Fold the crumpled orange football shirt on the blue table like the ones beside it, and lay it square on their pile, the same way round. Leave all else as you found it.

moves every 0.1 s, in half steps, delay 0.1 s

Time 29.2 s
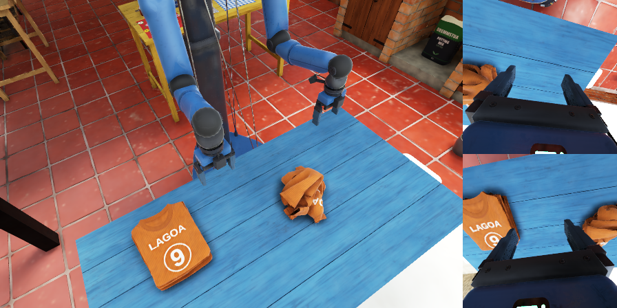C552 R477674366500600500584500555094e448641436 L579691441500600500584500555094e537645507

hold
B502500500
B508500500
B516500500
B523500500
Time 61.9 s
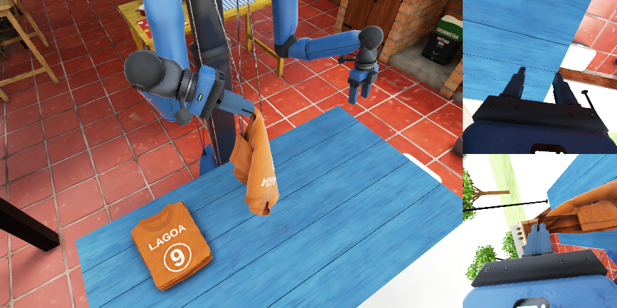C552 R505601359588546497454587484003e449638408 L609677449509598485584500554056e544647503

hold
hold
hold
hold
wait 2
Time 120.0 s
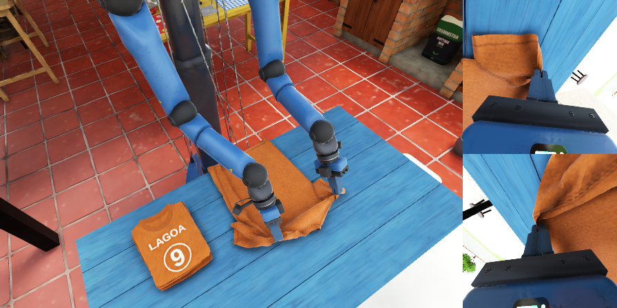C552 R523708326530582451482555581003e449648410 L578708366530582451563445445002e527651466

Re497540502 Le499540503
Re498542501 Le500540500
Re500542500 Le500540500
Re500540500 Le502540499
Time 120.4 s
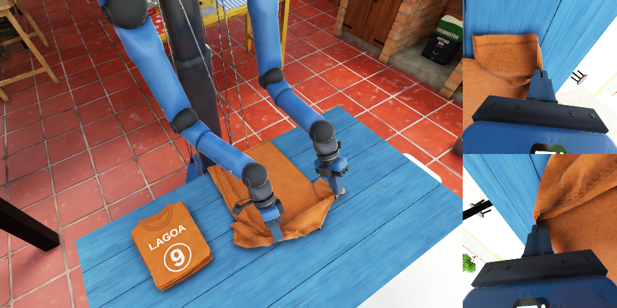C552 R523708326530582451482555581003e448657410 L578708366530582451563445445002e527660467

Re502540499 Le501540497
Re502540499 Le502540496
Re503540498 L500500500e502540496
Re503538498 Le504540495
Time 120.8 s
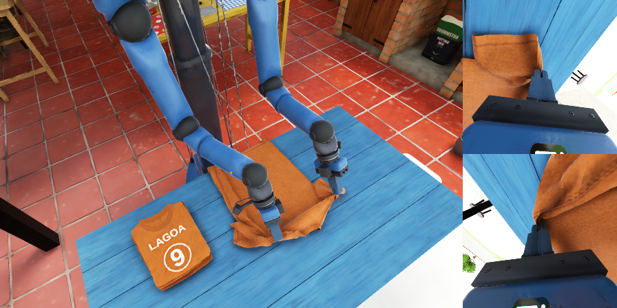C552 R523708326530582451482555581003e448666410 L578708366530582451563445445002e527669466

R500500500e505538497 Le503538493
Re505532497 Le503532493
Re505526497 Le502526496
R500500500e503520498 L500500500e502522496
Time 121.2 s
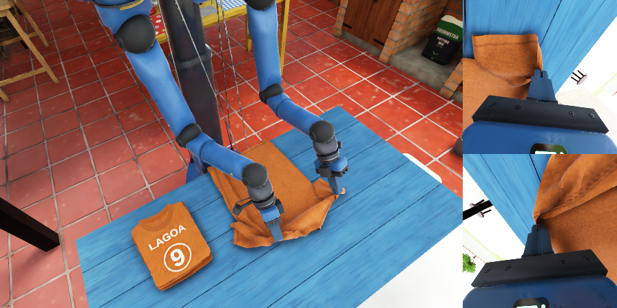C552 R523708326530582451482555581003e449674409 L578708366530582451563445446002e528677465

Re503518498 Le502518496
hold
Re502508499 Le502508499
hold
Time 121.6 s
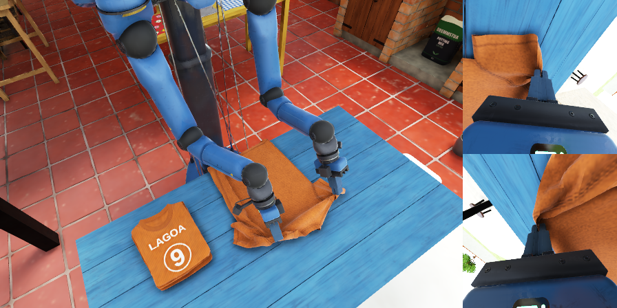C552 R523708326530582451482555581003e449678409 L578708366530582451563445446002e528681464

hold
R500500500 L500500500
hold
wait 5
R502510496505500504500 L502512496505500504500
